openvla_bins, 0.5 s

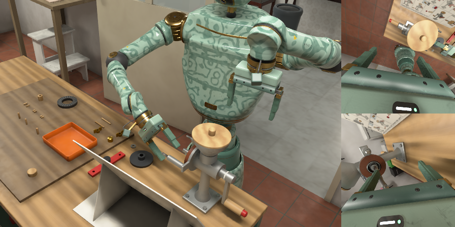R -7 129 1145, 60 79 -13, -44 46 77, 104. L 219 -15 912, -4 82 57, -85 -33 41, 110. Base. Camera 879, 4 -82 -57

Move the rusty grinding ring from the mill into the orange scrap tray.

154 124 101 80 156 83 242 128 128 128 128 128 128 255 128 128 128
